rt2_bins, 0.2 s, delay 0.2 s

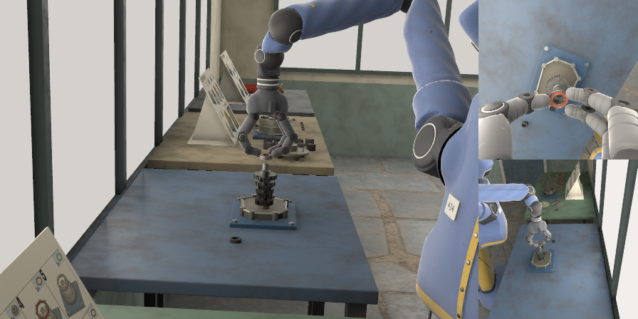R 409 -588 162, 0 1 -100, -100 -4 0, 24, tips 0 -25 159, 15 21 160, -15 22 160. Base. Camera 868 1188 567, -21 -95 -22, -98 21 3

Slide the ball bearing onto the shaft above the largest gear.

0 128 129 124 128 128 128 239 128 128 128 128 128 128 128 128 128 128 128 128
